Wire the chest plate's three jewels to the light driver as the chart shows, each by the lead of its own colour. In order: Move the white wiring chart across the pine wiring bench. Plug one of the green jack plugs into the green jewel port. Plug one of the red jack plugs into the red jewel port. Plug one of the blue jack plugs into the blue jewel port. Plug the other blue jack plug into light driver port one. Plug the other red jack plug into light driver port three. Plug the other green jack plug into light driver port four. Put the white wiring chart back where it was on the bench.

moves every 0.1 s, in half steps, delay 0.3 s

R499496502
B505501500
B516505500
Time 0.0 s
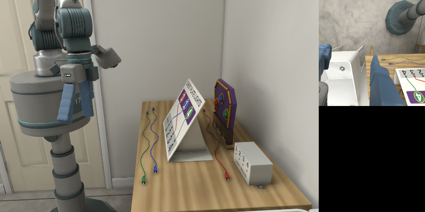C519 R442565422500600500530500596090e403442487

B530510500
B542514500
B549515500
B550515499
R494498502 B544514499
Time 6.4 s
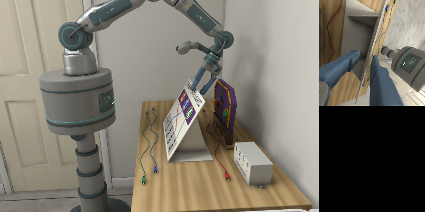C519 R533580529449586499414449499033e489466539

hold
R498498498500500500467
R498498498
hold
hold
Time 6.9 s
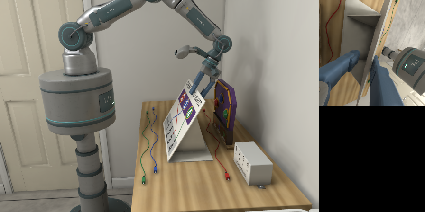C519 R532583529450587499413450499033e490468539

hold
hold
R496496501500500500500
hold
hold
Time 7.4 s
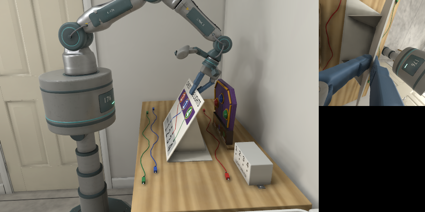C519 R532583529450587500413450499002e490468539

hold
R498496498
R498492498
R498478498
R496462503
R494450520500506500500
R492446542500516500500
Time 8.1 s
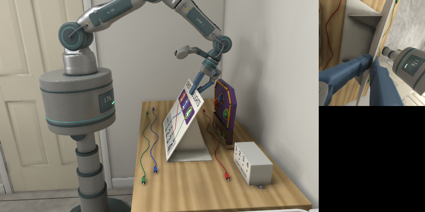C519 R532583529450587500413450499002e490467539

R496458564500524500500
R501480576501528502500
R505494582501530502500
R508496583503530501500
R506496583502530499500
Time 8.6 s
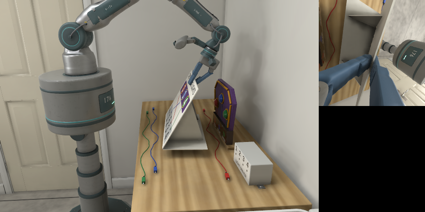C519 R531572537451587505413451509002e486460542

R507496582502530499500
R508496584501530502500
R508496584501530502500
R509498584500530500500
R508496583502530499500
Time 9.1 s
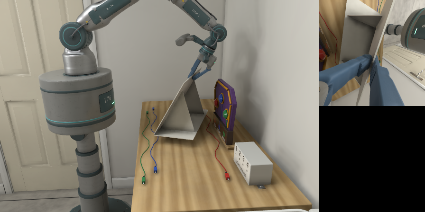C519 R534572560454587519420451533002e486459549

R508496584503530500500
R509496585503530500500
R508496584502530501500
R510494584500530500500
R510496585501530498500
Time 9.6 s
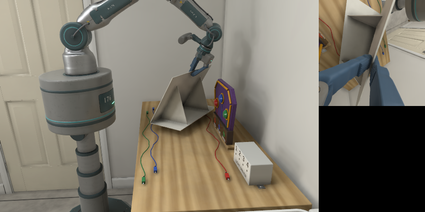C519 R537572583461587531432450555002e485458557

R509496586503530499500
R509496585503530499500
R512496585502530501500
R512496587502530501500
R514496587502530499500
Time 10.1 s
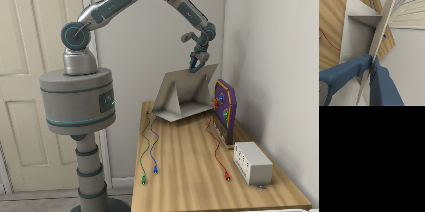C519 R540572606472587541451450572002e483457566

R513494587500530498500
R514494587500532498500
R515496588502530498500
R516500587504528500500
R521508582502528500500
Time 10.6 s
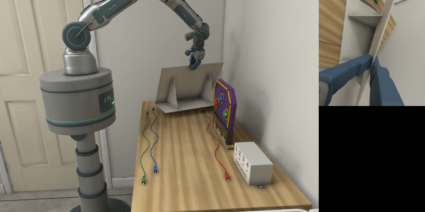C519 R544572630485587547474451583002e481458576

R521518571502524498500
R513522541502514498500
R506522513
R502512498
hold
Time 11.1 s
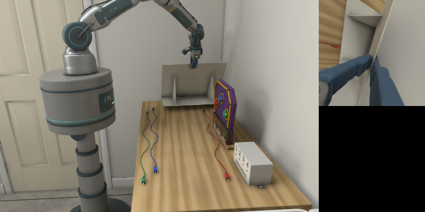C519 R549575652498587549497451587002e479463587

hold
R498494498502500500500
hold
R498496498
hold
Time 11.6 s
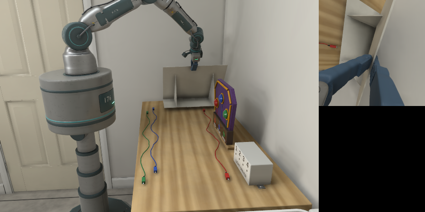C519 R550578654499587549498451587002e480466589

R494498499502500498500
R491502498
R489504498
R492506500
R492506500
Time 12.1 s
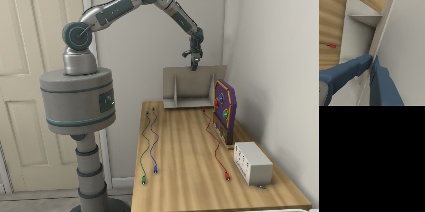C519 R550579654499587550498450587002e480466589

R492504500
R494502499
R496502499
R498502498
R498502498
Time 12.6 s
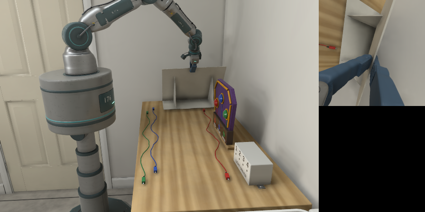C519 R548581654500587550498450587002e480466589

R498500498
R498502498
R498494498
hold
hold
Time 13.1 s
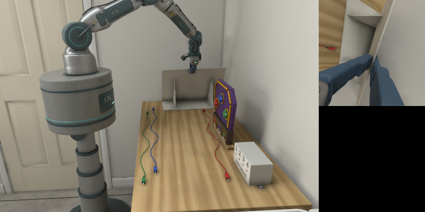C519 R548583655499586550498450586002e481467589

hold
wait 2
R498496500500500498517
R498494500
hold
R496496499
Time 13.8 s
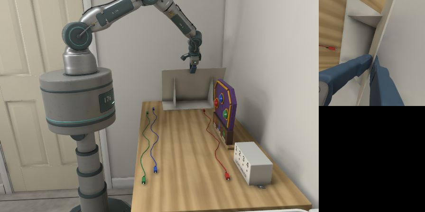C519 R548583655499587550498450587002e481467589

hold
hold
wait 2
R497484494
R496472491
R491456485500498498500
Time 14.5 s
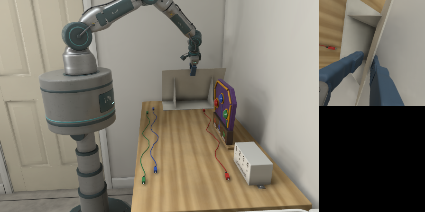C519 R548583655500587550498450587023e481467590

R481450485495496495505
R467444488489490486500
R452448494486486478500
R443454496485482476500
R441464494483480474500
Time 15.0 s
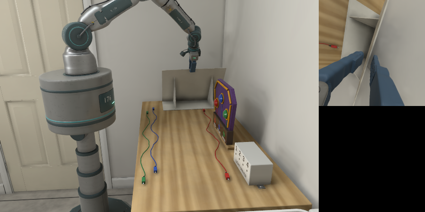C519 R547575653501587549496451587023e477460588

R445476489483480473500
R446486486484480474500
R447494480484480475500
R449504477485480476500
R450518474485478474500
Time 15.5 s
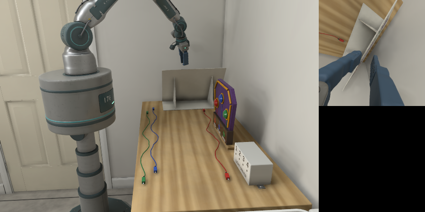C519 R533565651515592537472468590028e462443589

R455530469486478475500
R464532471489482483500
R471530477492486489500
R477530480494488490500
R478530479495488490500
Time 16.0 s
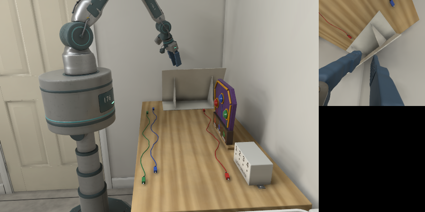C519 R520568645531591529449490585028e452435589

R475536476495486489500
R467546475497480490500
R461554475496478492500
R456566474498474493500
R447576475500468492500
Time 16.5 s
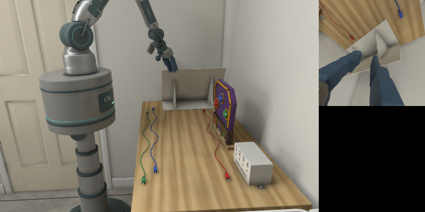C519 R514577639537589527438501578028e453437592

R441580478505466493500
R441574484509466496500
R442568487513464499500
R444564490514466502500
R447560492516466502500
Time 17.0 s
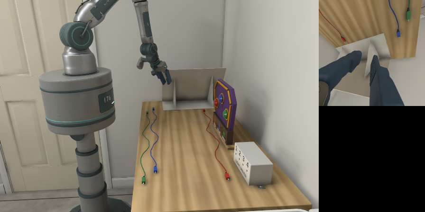C519 R502596633535586537419507559028e462448596

R448558492518466502500
R449558487517468501500
R450556485519468501500
R451556483518468500500
R453554478516470499500
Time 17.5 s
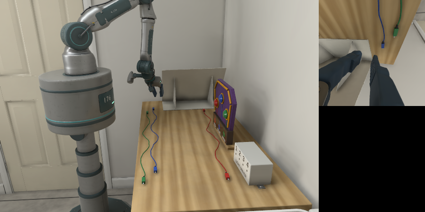C519 R488614631519580557405501530028e478467596

R461544481514478498500
R473532484510484499500
R482518489504490500500
R492506494
R496500498
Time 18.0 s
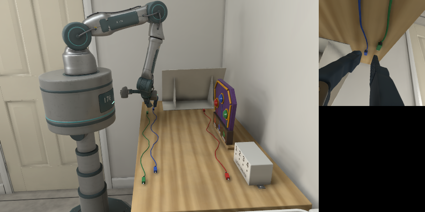C519 R476629627502570572400499504028e491491587

R498498500500500500500
R498498500
hold
hold
hold
R496498500
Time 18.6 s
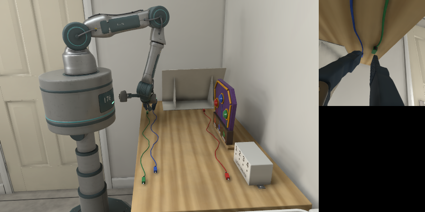C519 R473632626499568573400499499028e493495585

R492500502
R490502504
R490502504
R490502504
R490502504
R490504504
R492504502
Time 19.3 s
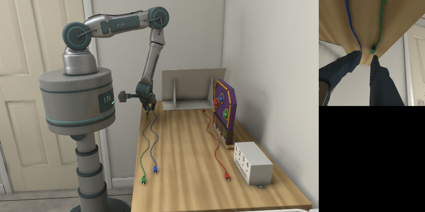C519 R472632627499568573400499499028e492496587

R494506502
R496506502500502498500
R496506500
R496506500
R498506498
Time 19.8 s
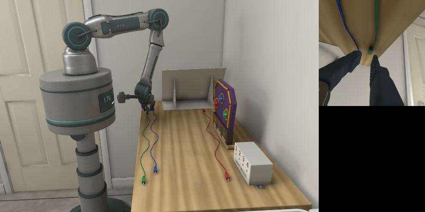C519 R470634628499568573400499499028e492498589

R498506498
R498506498
R498506500
R498506500
R498506500
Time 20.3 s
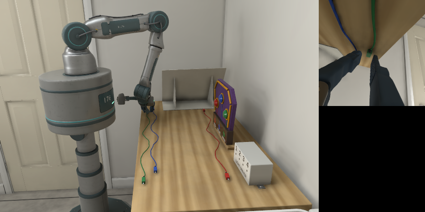C519 R470637628500568573400500500028e492501590

R498506498
R498506498
R498498498
hold
hold
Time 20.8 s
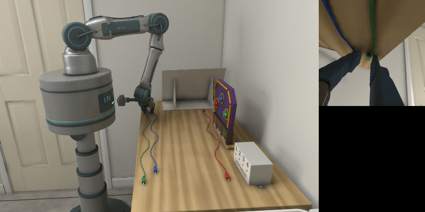C519 R470639628500568573400500500028e492503590

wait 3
R502498496
R506498494500500500472
R506498494
hold
hold
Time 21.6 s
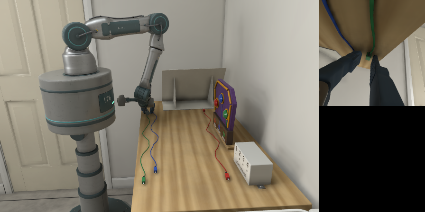C519 R470639628500568573400500500028e492503590

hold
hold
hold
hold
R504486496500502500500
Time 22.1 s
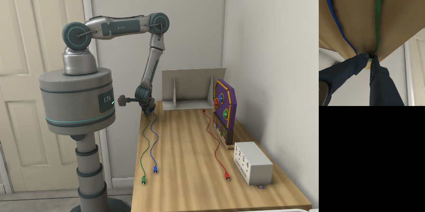C519 R471639627500568573400500500010e493502589

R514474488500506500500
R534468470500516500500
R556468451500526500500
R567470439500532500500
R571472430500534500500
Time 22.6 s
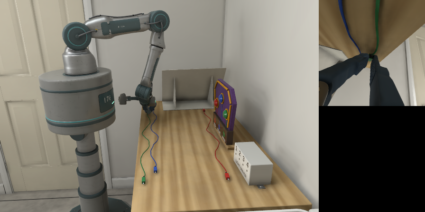C519 R474635625502569573400500504010e493500587

R570476425498534498500
R569476421498534499500
R565478420498536501500
R565480416498536501500
R562482414499534498500
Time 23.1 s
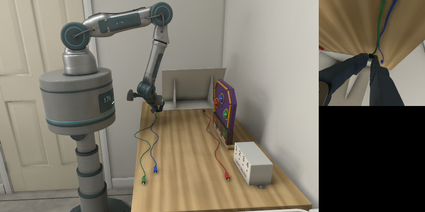C519 R492629607524569568406500533010e497492569

R561482412499534498500
R561484413499534498500
R561488413497534500500
R563490413497534497500
R564490413497532497500
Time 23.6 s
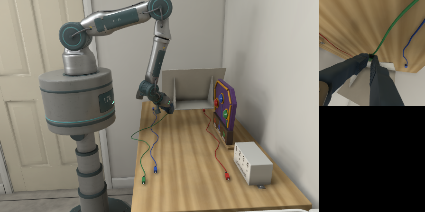C519 R510624584544569557421500561010e497486549

R564490414499532499500
R566490417499532499500
R564490415498532499500
R564490415500532497500
R564488412499532497500
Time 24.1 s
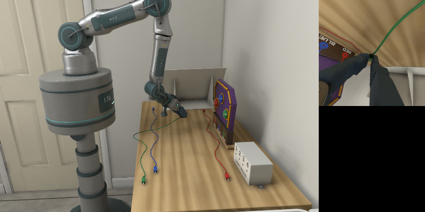C519 R528622561559569541443501582010e495482535

R563488414499532497500
R560488414500532500500
R558488414500532500500
R556488418501532498500
R551490427501528498500
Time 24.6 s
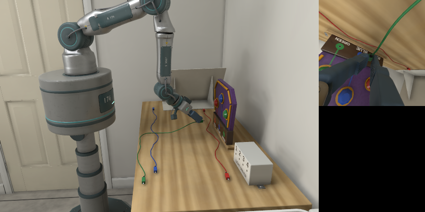C519 R545620538570568522469501595010e493481526

R537492446500520500500
R525494465500514500500
R512494483
R504496494498502500500
hold
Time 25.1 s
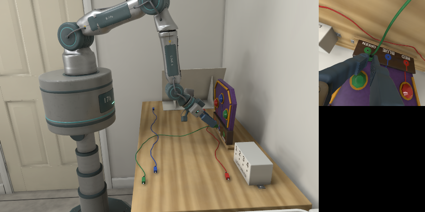C519 R559618519573568506492500600010e491480521

hold
R498498502
hold
hold
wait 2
R498510502
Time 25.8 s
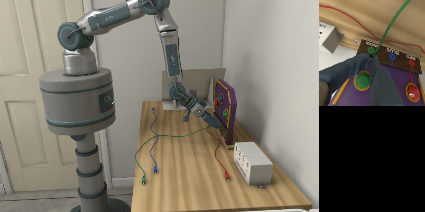C519 R560617517573568504494501600010e491481521

R500524502500500498500
R502536502500502496500
R502540502500502496500
R504534502500500496500
R504522502500500496500
R502510502
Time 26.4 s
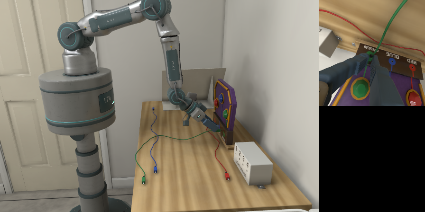C519 R561624517574567504495500600010e493486521

hold
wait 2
R500496500
R506496500498500498500
R510496501
R510498501
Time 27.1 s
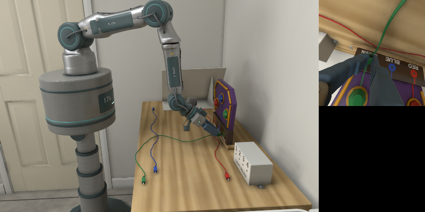C519 R561628518576565504495500600010e495492521

R510496501
R510496501
R512498499
R516498500
R518498500
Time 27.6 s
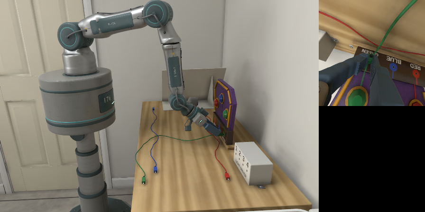C519 R563628518576565503495501600010e495493522

R520498500
R524496500
R522496500
R500498500500500498500
hold
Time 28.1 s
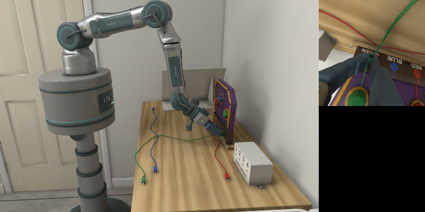C519 R565628518575566503495501600010e495493522

hold
R500498502
hold
hold
R498496500500498498500
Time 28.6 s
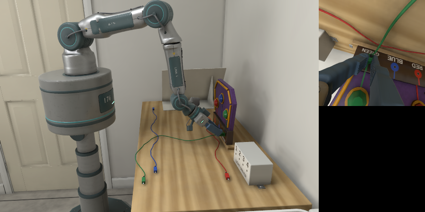C519 R565628518576565503495501600010e495493522

R496496500
hold
hold
R496496502
R494496501
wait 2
R496496502500500500510
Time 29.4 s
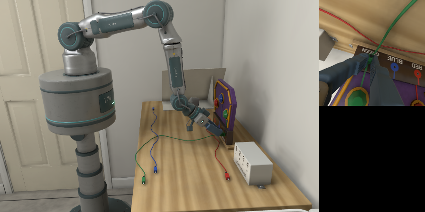C519 R565628518576565504495501600010e495493521

hold
hold
hold
R500498500
hold
hold
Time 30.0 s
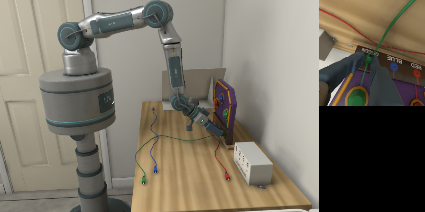C519 R564628518576565504495501600020e495493522

hold
R491486505
R484474514500496500508
R480464538500488502500
R481456564500480502500
R478454584499474504500
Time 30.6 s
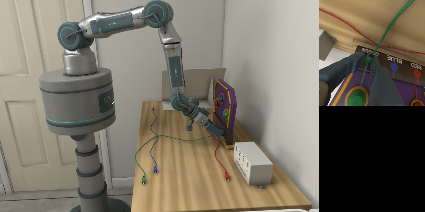C519 R564627518576565504495501600020e495492522

R477454593501468504500
R474458599501466506500
R472462602500464506500
R471468604500462506500
R474474602500462504500
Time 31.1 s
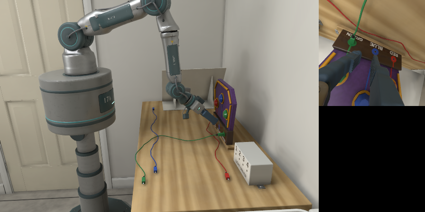C519 R559617536572567518475501597028e493480528

R476486600500462504500
R482496598499462506500
R492510596497462505500
R502522595498462503500
R507534596497464503500
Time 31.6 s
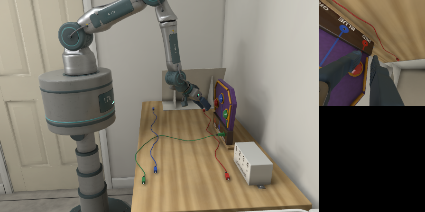C519 R553610563559570539445500583028e492471540

R514538595497464503500
R515540595497464500500
R515540595497466500500
R513536598496466500500
R514532599496466497500
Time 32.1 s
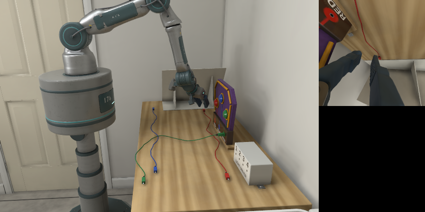C519 R554617589540574554420499560028e495479553

R519528597498466496500
R521526592499466498500
R524522576500468500500
R522520559500472500500
R517514536500480500500
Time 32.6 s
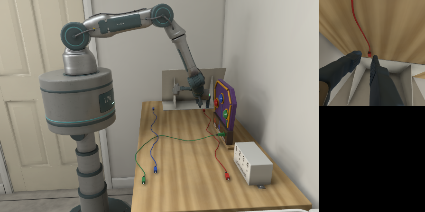C519 R558628616521576562405501530028e498496568

R512508517500486500500
R506502506500492500500
hold
hold
hold
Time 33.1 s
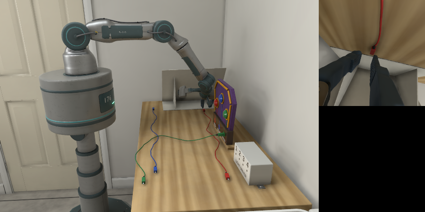C519 R564633630505576564400500507028e498513573

hold
R496498498
R492500498
R488500496
R486500496500502500500
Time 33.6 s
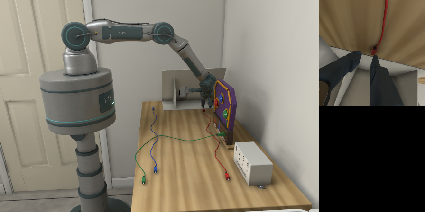C519 R565634631504576564400500506028e498514574

R488500496
R490502498
R494504498
R496508498500502500500
R498508498
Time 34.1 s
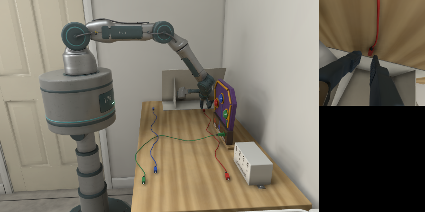C519 R562635630505576564400500507028e498513574

R496506498
R496506498
R496506498
R498506500
R498504500
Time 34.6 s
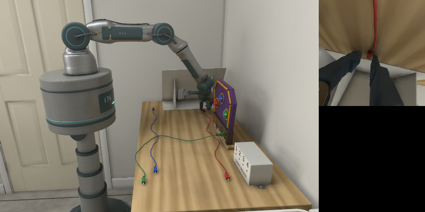C519 R562637630505576564400500508028e498515574

R498502498
R498502498
R498496498
hold
hold
